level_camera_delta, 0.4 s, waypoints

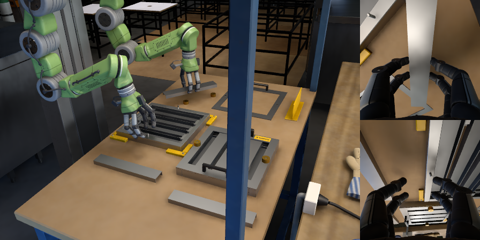R -164 629 1046, 29 95 -9, 45 -5 89, 53, tips 18 -35 146, 18 35 146, -18 34 146, -18 -34 146. L 14 638 1423, 0 100 1, -37 -1 93, 37, tips 18 26 146, 18 -27 146, -18 -27 146, -18 26 146. Base. Camera 709, -3 49 87, 100 5 0

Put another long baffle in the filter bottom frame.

R451501390508500530501t500500500i500500500m500500500r500500500 L442494374499551501485t500473489i500539483m500540482r500462482 B500500500
